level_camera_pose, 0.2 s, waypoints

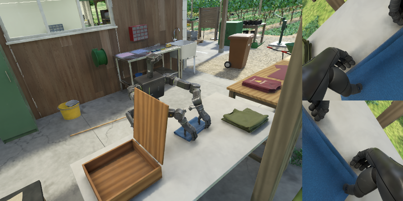R 226 956 1132, -10 99 5, 89 11 -44, 51, tips 15 14 124, 21 79 125, 4 80 125, -13 80 122, -27 82 109. L 362 957 1268, -7 99 9, -61 -11 79, 50, tips 15 -14 125, 21 -79 126, 4 -80 125, -12 -80 122, -28 -82 109. Base. Camera 982, -4 47 88, 100 9 0
R557739533490599505589511456051t500500500i500500500m500500500r500500500l500500500 L591739567493599509439489579050t500500500i500500500m500500500r500500500l500500500 B500500500

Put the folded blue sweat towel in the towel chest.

R556740533490599505589511456051 L591740567493599509439489579050
